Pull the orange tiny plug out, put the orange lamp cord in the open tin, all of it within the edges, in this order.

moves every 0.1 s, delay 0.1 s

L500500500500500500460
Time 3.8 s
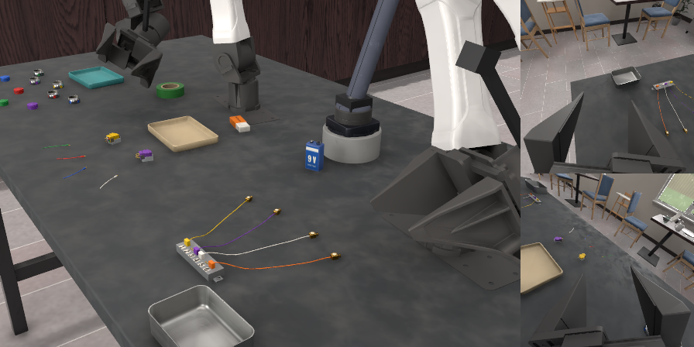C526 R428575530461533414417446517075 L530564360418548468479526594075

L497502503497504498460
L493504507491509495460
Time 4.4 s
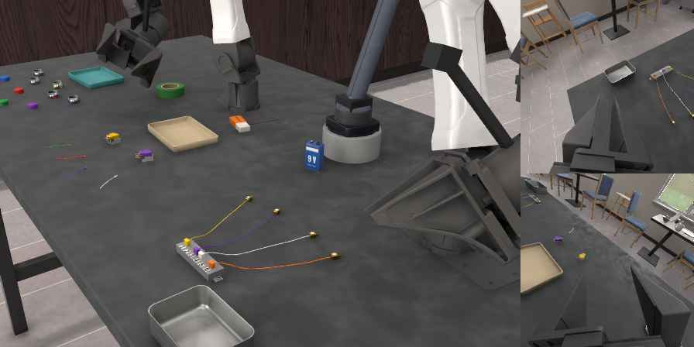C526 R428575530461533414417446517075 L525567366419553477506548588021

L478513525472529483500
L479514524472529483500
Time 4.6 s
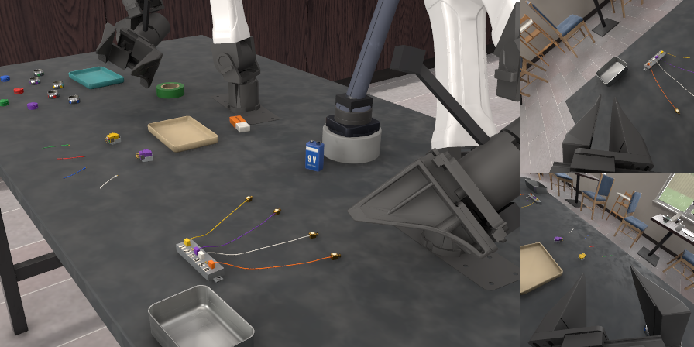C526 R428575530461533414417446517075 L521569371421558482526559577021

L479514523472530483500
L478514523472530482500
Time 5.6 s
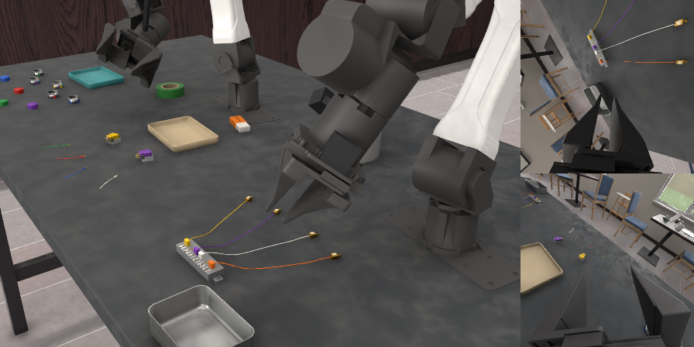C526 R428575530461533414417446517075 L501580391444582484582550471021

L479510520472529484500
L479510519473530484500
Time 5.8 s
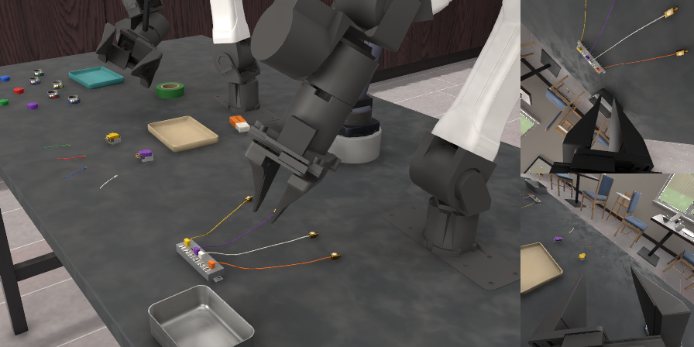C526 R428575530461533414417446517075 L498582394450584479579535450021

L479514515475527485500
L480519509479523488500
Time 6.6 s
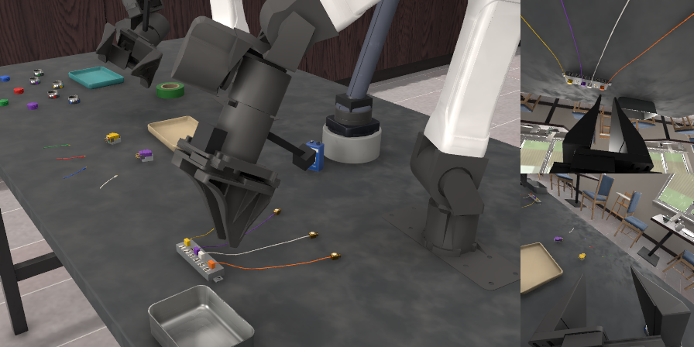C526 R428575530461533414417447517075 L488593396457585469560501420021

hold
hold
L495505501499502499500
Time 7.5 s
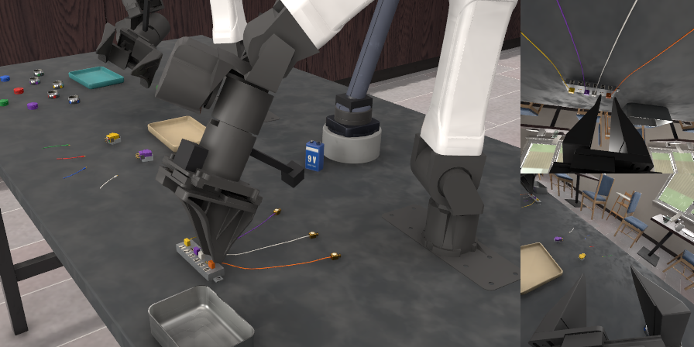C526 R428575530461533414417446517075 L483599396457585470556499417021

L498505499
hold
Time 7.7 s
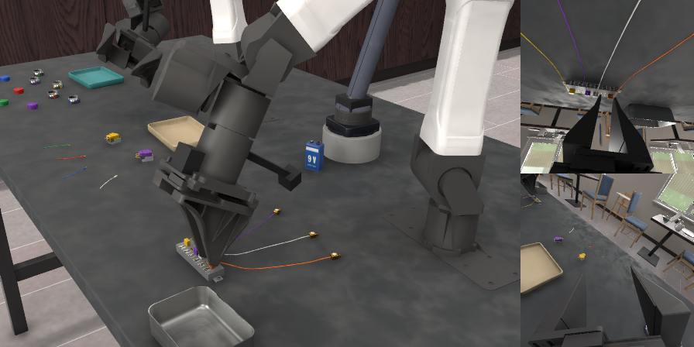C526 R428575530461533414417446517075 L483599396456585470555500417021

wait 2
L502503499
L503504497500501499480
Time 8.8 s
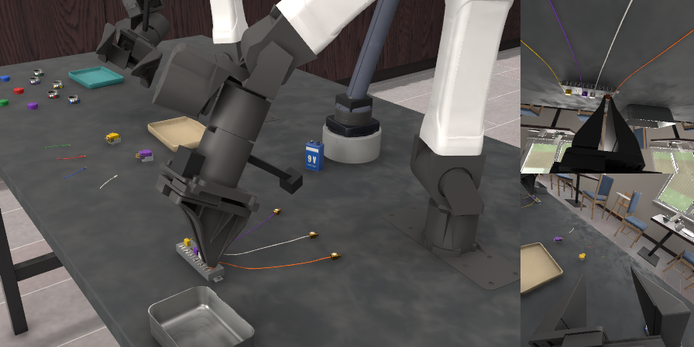C526 R428575530461533414417446517075 L483599395456585470555499417007

L503476501
L513462504
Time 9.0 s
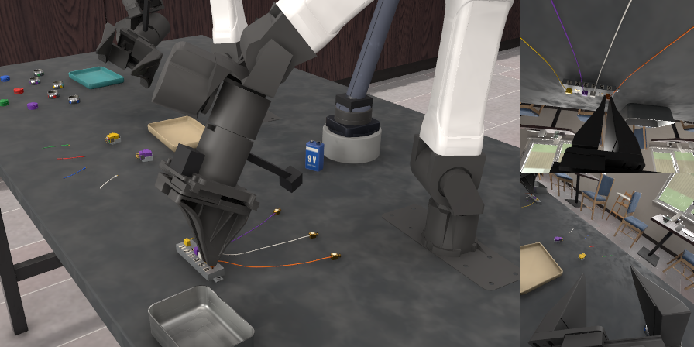C526 R428575530461533414417446517075 L483597395456585470555499417007

L525453507
L540452510
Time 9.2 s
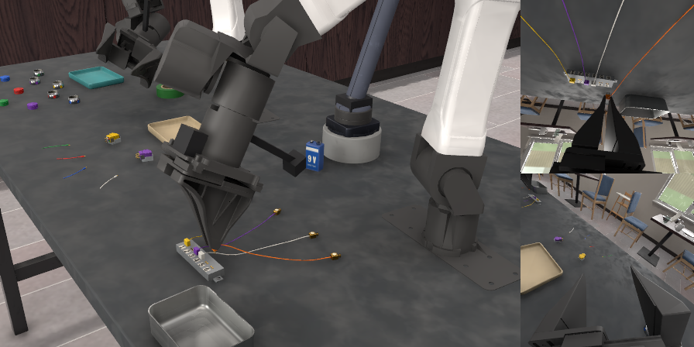C526 R428575530461533414417446517075 L486589396456585470555499417007

L550454513
L558458514
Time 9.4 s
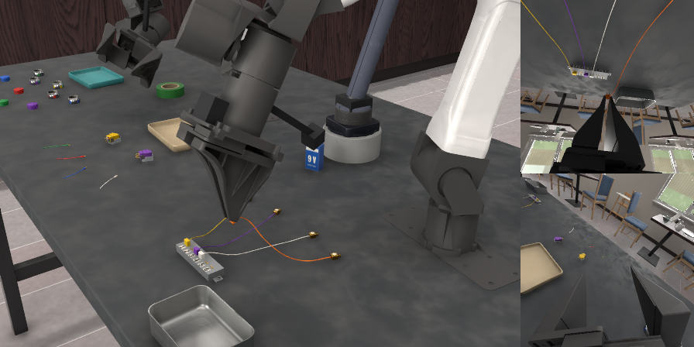C526 R428575530461533414417446517075 L492583398456585470555499416007

L559462513
L555465512500503501500
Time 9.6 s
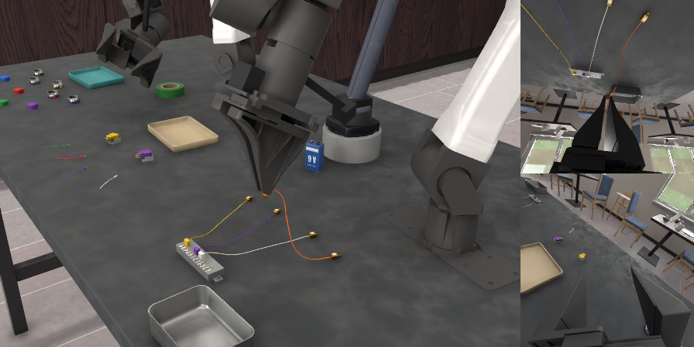C526 R428575530461533414417446517075 L502575400456585471555499416007

L548467510500506501500
L531465504499511501500
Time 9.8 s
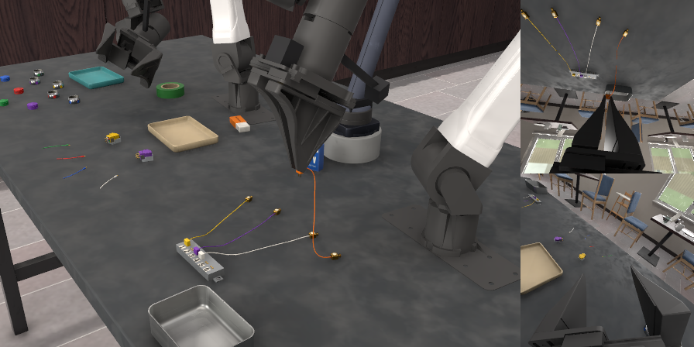C526 R428575530461533414417446517075 L513568403455585472552500415007

L514463499499515501500
L495461493500518501500
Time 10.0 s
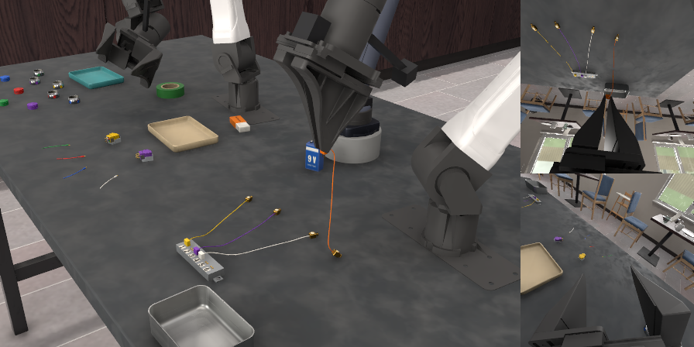C526 R428575530461533414417446517075 L516562403453585475545499411007

L483461486500518501500
L473463480500518501500
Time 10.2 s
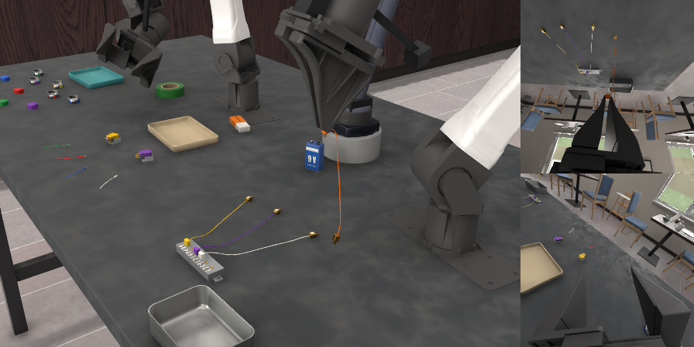C526 R428575530461533414417446517075 L515557401451584479538499407007

L464468474500518500500
L457476469500518500500
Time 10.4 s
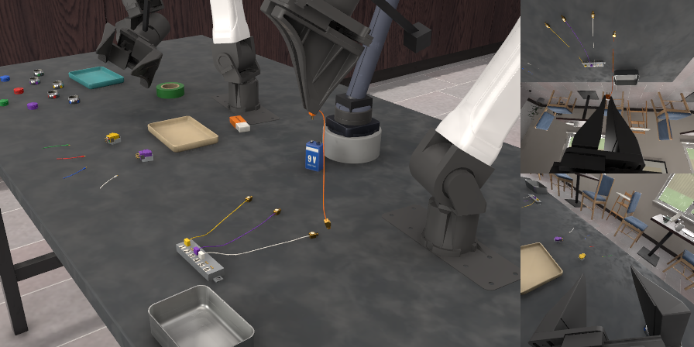C526 R428575530461533414417446517075 L508550397448584486525499403007

L453484466500518500500
L451491463500518500500
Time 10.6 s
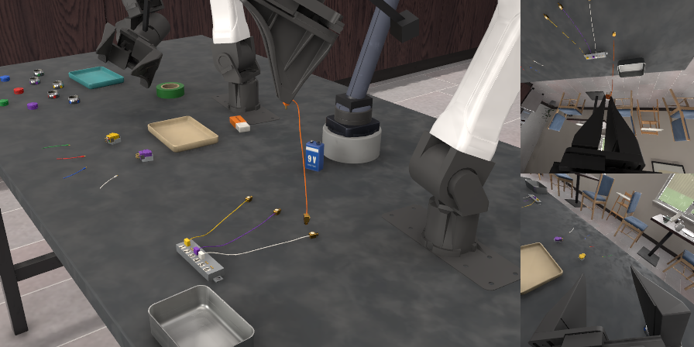C526 R428575530461533414417446517075 L502547393447584490517499401007

L449497461500518501500
L451502463500518501500
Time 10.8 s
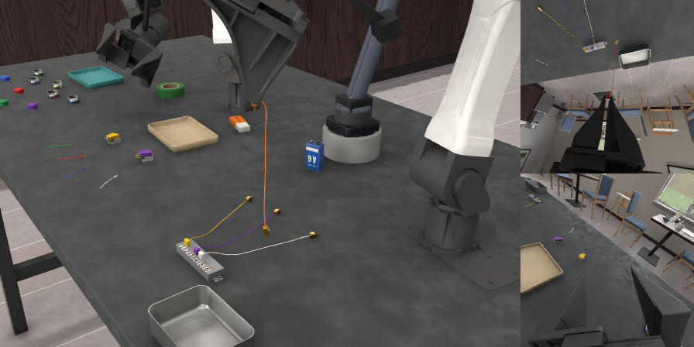C526 R428575530461533414417446517075 L492546385445584497503499400007

L456507467500518501500
L464512472500516500500
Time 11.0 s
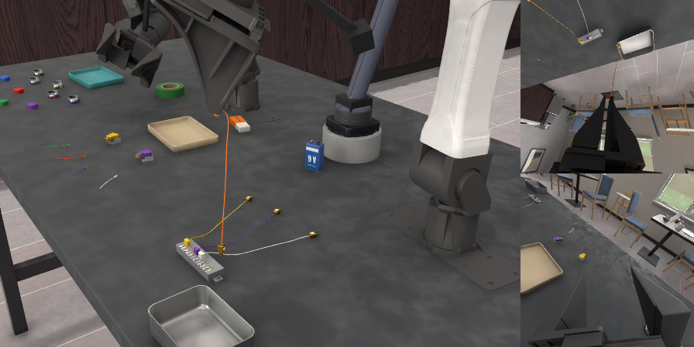C526 R428575530461533414417446517075 L484547379445583503493499400007

L471516477500514500500
L478517483501511500500
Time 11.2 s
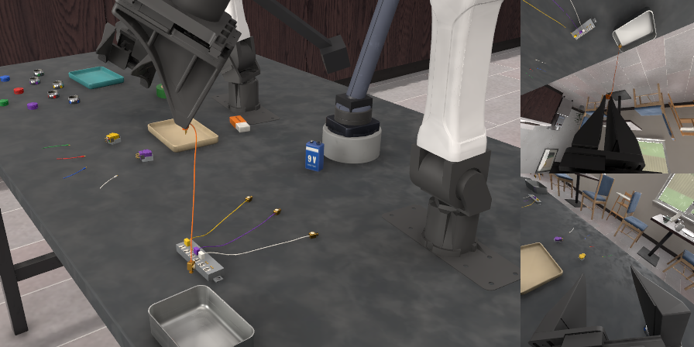C526 R428575530461533414417446517075 L478549374445583508484498401007

L484515487501507500500
L489509492500504500500
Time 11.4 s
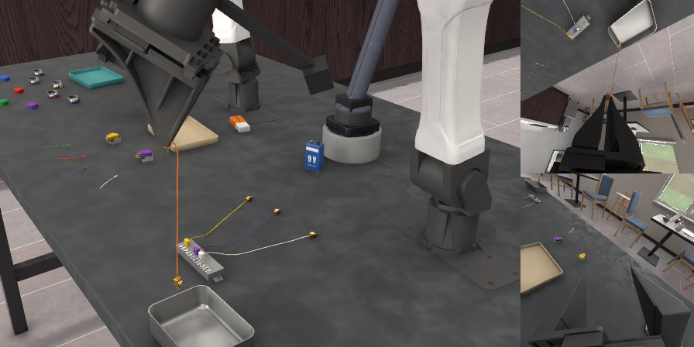C526 R428575530461533414417446517075 L475552372446583511479499402007

hold
hold
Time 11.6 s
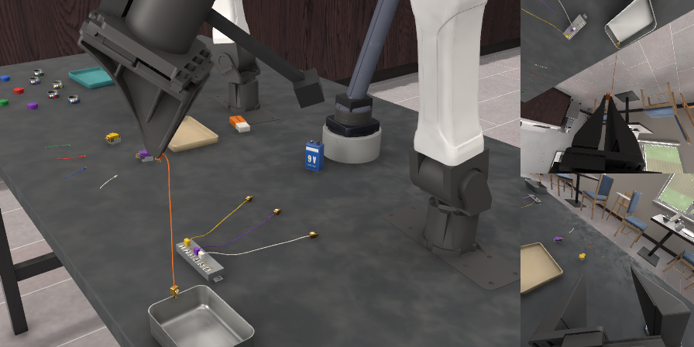C526 R428575530461533414417446517075 L474553372446584512477499403007

hold
hold
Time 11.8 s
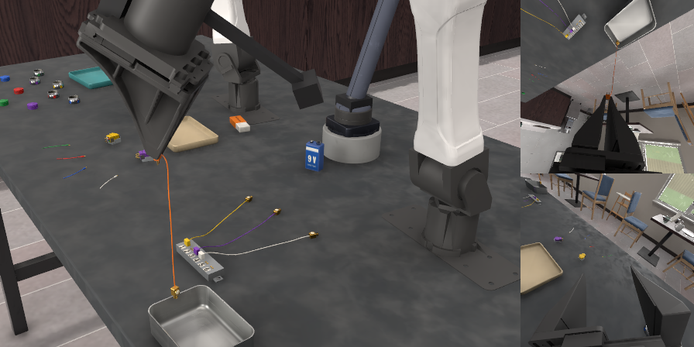C526 R428575530461533414417446517075 L474553371446584512478499403007

hold
hold
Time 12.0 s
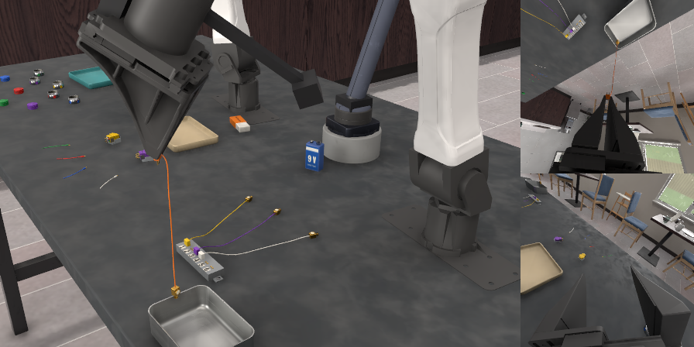C526 R428575530461533414417446517075 L474553371446584512478499403007

hold
hold
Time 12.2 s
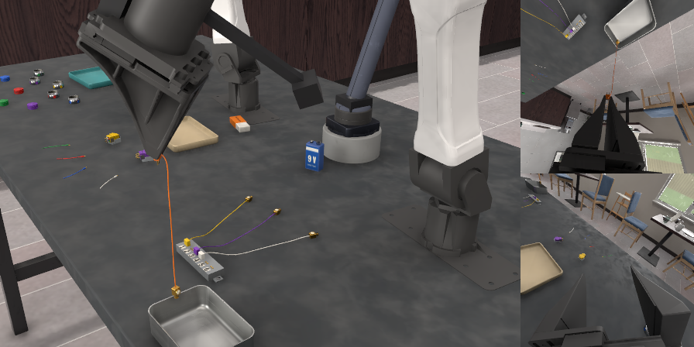C526 R428575530461533414417446517075 L474553371446584512478499403007

L498512495
L497524492
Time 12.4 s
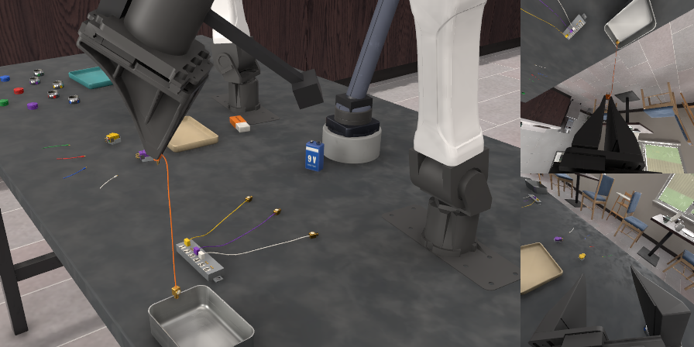C526 R428575530461533414417446517075 L474553371446583511477499403007

L498538491
L500544491
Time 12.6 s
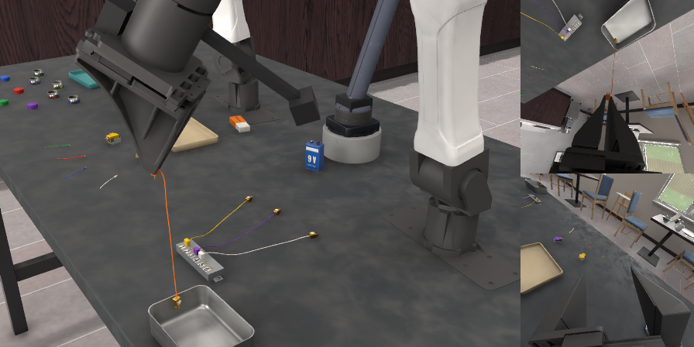C526 R428575530461533414417446517075 L474560369446584512477499403007

L503548492
L505549494
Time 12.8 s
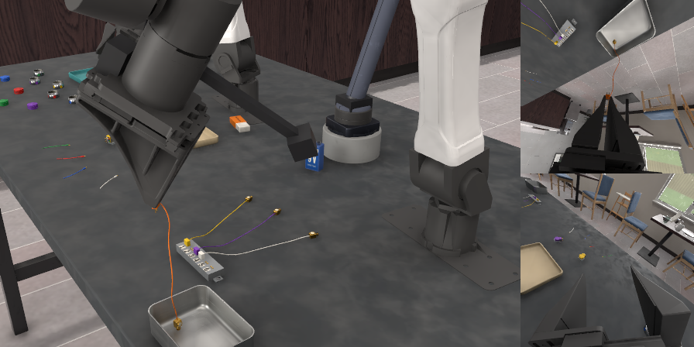C526 R428575530461533414417446517075 L474566368447584512477499403007

L508548495
L509548496
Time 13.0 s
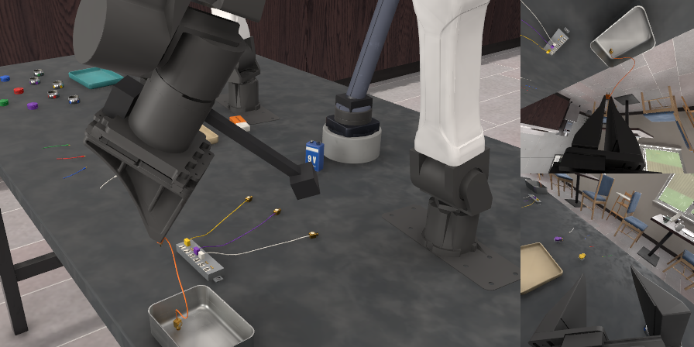C526 R428575530461533414417446517075 L475577367446584512477499403007

L513547495
L515546494
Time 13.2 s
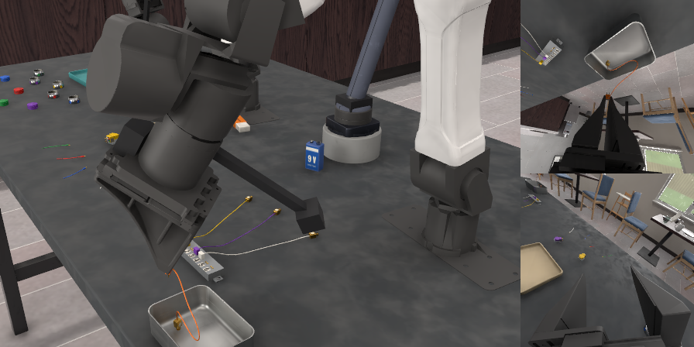C526 R428575530461533414417446517075 L476583366446584511477499403007

L515541494
L511534495
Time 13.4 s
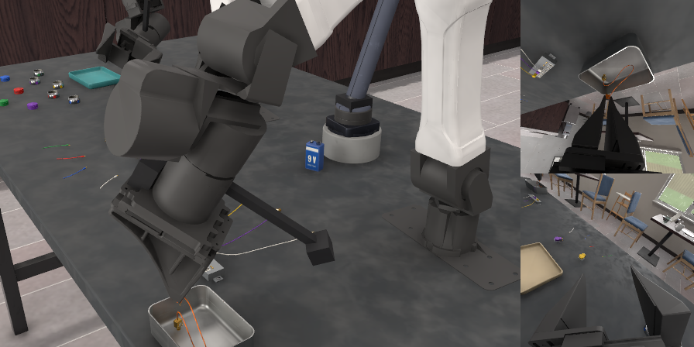C526 R428575530461533414417446517075 L479592365446583511477498403007

L506526498
L503519500
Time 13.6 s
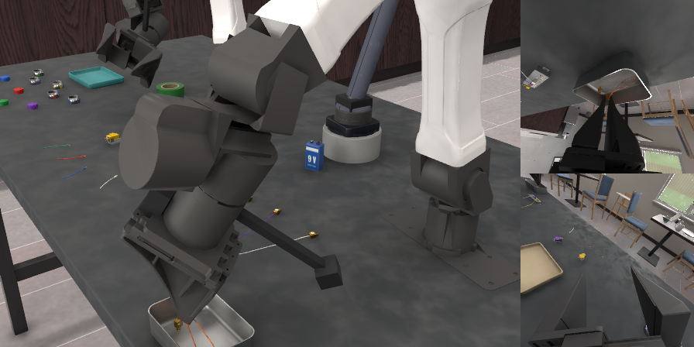C526 R428575530461533414417446517075 L481597364446583511477498403007

L502512501
hold
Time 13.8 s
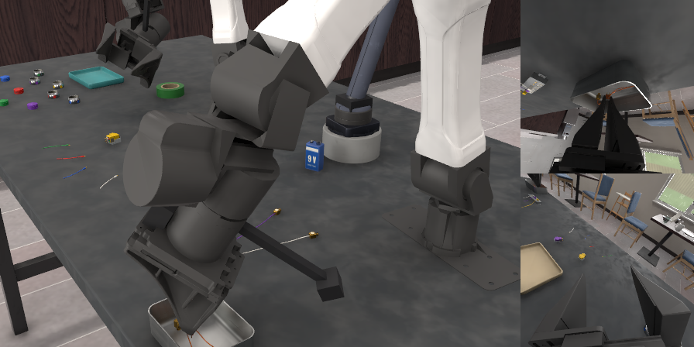C526 R428575530461533414417446517075 L481599364446583511478498403007

hold
hold
